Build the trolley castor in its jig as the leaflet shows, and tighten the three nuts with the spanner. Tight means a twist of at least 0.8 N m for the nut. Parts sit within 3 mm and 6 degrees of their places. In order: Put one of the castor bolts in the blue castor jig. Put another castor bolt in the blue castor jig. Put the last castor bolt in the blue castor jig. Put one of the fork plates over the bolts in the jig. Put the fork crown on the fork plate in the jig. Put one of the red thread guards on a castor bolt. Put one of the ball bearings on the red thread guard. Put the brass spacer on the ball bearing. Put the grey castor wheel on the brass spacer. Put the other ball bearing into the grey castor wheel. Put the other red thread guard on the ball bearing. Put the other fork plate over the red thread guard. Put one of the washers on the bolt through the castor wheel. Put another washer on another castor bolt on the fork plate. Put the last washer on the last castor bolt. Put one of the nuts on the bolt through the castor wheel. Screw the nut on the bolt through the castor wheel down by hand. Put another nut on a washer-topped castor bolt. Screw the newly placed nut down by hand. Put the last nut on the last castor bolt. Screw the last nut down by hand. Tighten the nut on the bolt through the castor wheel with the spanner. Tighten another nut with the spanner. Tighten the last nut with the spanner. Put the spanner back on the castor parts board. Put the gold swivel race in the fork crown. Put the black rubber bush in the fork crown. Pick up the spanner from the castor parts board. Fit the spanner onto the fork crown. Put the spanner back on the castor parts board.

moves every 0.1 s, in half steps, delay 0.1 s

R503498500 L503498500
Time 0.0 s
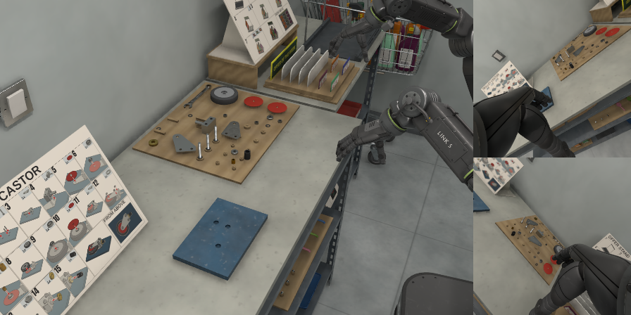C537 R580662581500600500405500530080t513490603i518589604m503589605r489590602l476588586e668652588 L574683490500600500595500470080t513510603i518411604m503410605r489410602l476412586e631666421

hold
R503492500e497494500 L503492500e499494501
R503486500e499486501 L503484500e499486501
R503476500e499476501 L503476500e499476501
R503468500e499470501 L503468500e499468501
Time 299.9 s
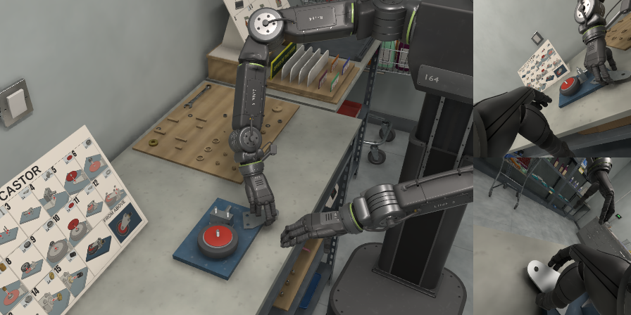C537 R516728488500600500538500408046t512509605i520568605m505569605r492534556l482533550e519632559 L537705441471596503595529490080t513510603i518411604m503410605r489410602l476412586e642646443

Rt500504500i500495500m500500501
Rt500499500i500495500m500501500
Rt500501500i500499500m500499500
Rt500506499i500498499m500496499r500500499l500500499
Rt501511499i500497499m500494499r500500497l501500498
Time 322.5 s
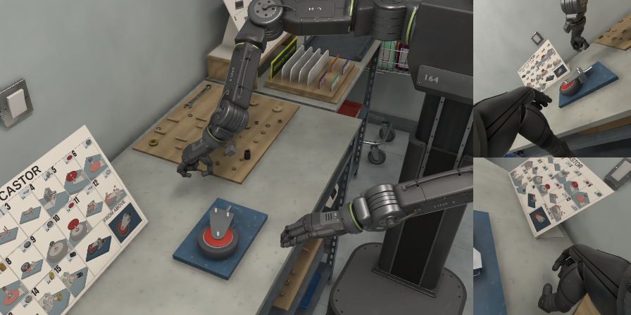C537 R471713511501600502401501488014t514520590i514556591m505536562r492534555l482533550e520628572 L537705441471596503595529490080t513510603i518411604m503410605r489410602l476412586e642646443

R451508644496482501500r500500501l500500501
R458506643
R471504646499494501500
R485504649
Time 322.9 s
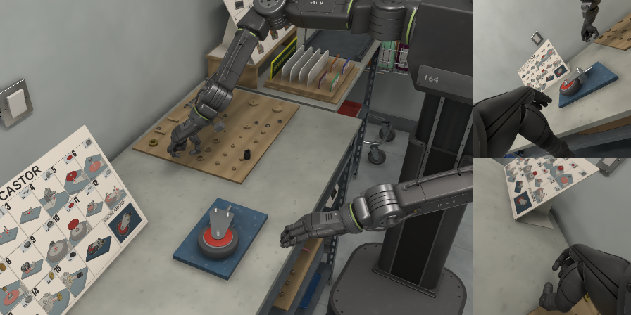C537 R462715536500600500403500477014t514521590i514558592m505536563r492534556l482533550e525628588 L537705441471596503595529490080t513510603i518411604m503410605r489410602l476412586e642646443

R496504656
R500506654
R503508652
R505508642500500500500
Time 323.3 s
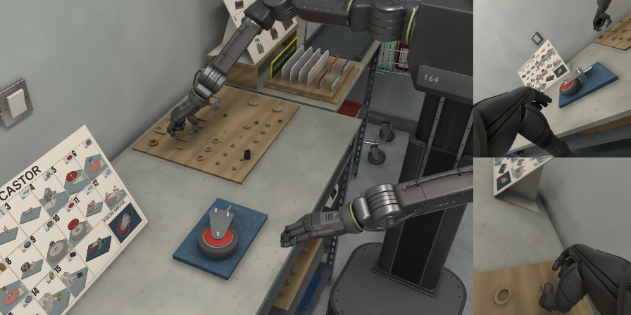C537 R459717563500600500403500476014t514521590i514558592m505536563r492534556l482533550e532626601 L537705441471596503595529490080t513510603i518411604m503410605r489410602l476412586e642646443

R504504635e521496527 Le498502504
R500500636501500501500e535522536
R500500636
R505510626
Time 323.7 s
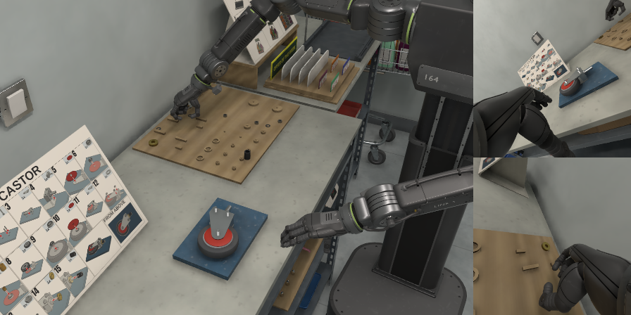C537 R459718588500600500403500477014t514521590i514558592m505536563r492534556l482533550e537626607 L537705441471596503595529490080t513510603i518411604m503410605r489410602l476412586e642646443

R509520610
R508530581e534590508
R507536553e526592493
R507534526e515572487
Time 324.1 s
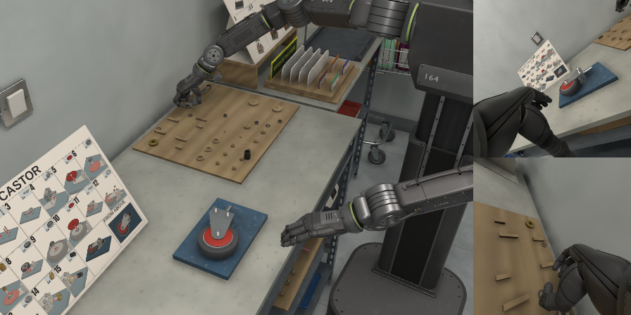C537 R459720608500600500403500476014t514521590i514558592m505536563r492534556l482533550e545639613 L537705441471596503595529490080t513510603i518411604m503410605r489410602l476412586e642646443

Re506540489
hold
hold
hold
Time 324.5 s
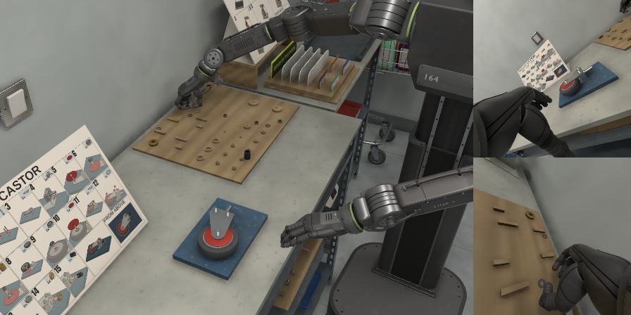C537 R459725612500600500403500476014t514521590i514558592m505536563r492534556l482533550e548648612 L537705441471596503595529490080t513510603i518411604m503410605r489410602l476412586e642646443

hold
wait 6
R501506501
R503516503e498532483
R503526503e499546474
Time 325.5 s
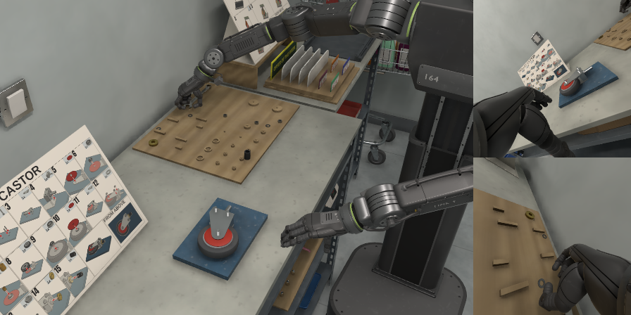C537 R459725612500600500403500476014t514521590i514558592m505536563r492534556l482533550e548649612 L537705441471596503595529490080t513510603i518411604m503410605r489410602l476412586e642646443

R503532503e496548469
R503530503e493540468
R501524501e492530473
Re493518483
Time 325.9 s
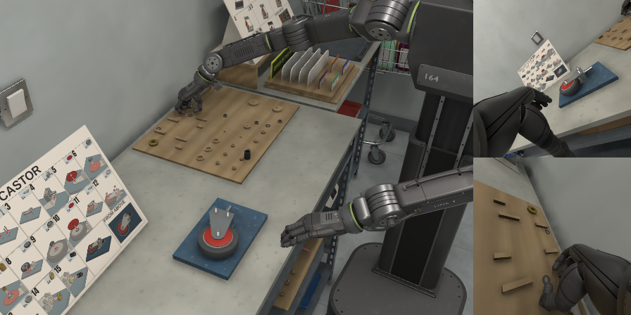C537 R459731612500600500403500476014t514521590i514558592m505536563r492534556l482533550e547656607 L537705441471596503595529490080t513510603i518411604m503410605r489410602l476412586e642646443

hold
hold
R506498500
hold
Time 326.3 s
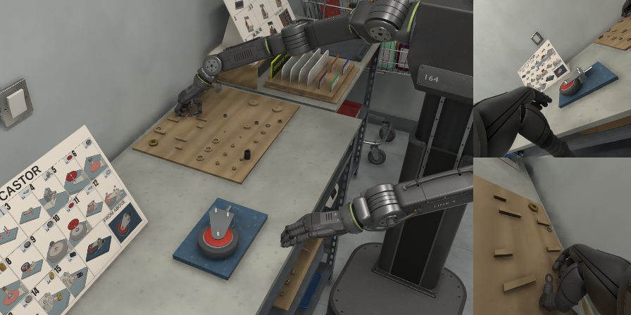C537 R459733612500600500403500476014t514521590i514558592m505536563r492534556l482533550e547658605 L537705441471596503595529490080t513510603i518411604m503410605r489410602l476412586e642646443

hold
Rt500503500i500497500
Rt500505500i500495500
Ri500495500
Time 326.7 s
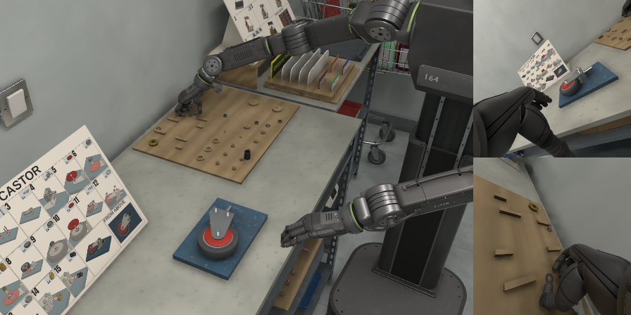C537 R459733612500600500403500476012t514522590i514557592m505536563r492534556l482533550e547658606 L537705441471596503595529490080t513510603i518411604m503410605r489410602l476412586e642646443

Ri500495500
Ri500495500
Rt500501500i500495500
Rt500502500i500495500
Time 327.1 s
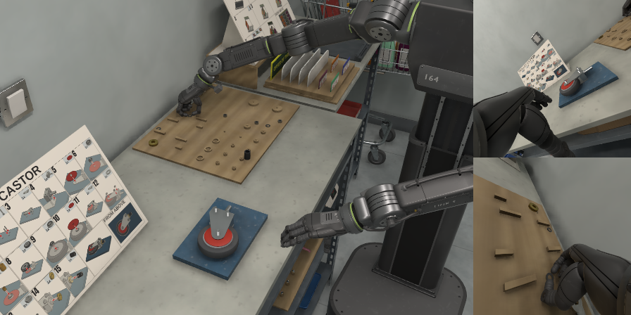C537 R459733612500600500403500476005t514526590i515551592m505536563r492534556l482533550e547658606 L537705441471596503595529490080t513510603i518411604m503410605r489410602l476412586e642646443

Rt500501500i500497500
Rt501501499i501498499m500500499l500500499
Rt501504497i501496497m500500497r500500498l500500498
hold
Rt500506498i500494498m500500497r500500497l501500498
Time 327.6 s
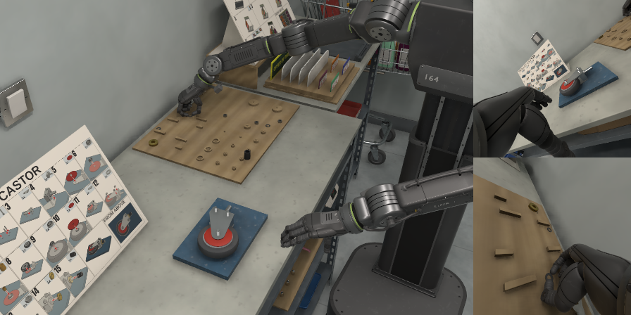C537 R459733612500600500403500476004t515526590i516549592m505536561r492534555l482533549e547658606 L537705441471596503595529490080t513510603i518411604m503410605r489410602l476412586e642646443

Ri501494498m500500497l501500498
Rr500500498
R503498500m500500497r500500498l500500498
hold
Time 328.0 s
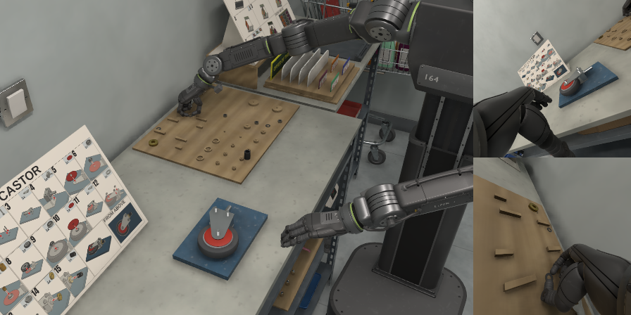C537 R459733612500600500403500476004t515526591i515549592m505536558r492534552l483533547e547658606 L537705441471596503595529490080t513510603i518411604m503410605r489410602l476412586e642646443

Rm500500497r500500498l500500498
R503496500
R503488500t500505498i500496498m500501498r500501498l500501498
R504476502t500504498m500501500l500501499
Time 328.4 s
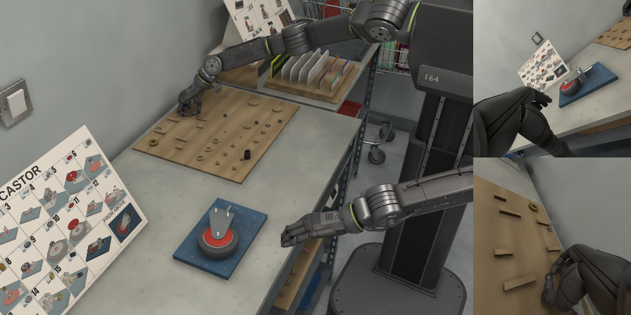C537 R459732612500600500403500476004t515526591i515549592m505537554r492534550l482533545e547658606 L537705441471596503595529490080t513510603i518411604m503410605r489410602l476412586e642646443

R506460500
R507448493500498500500t500503498i501497498m500500502r500501500l500500501
R511450467500496500500t500503499r500501501
R515462439500494500500m500500502e515468529
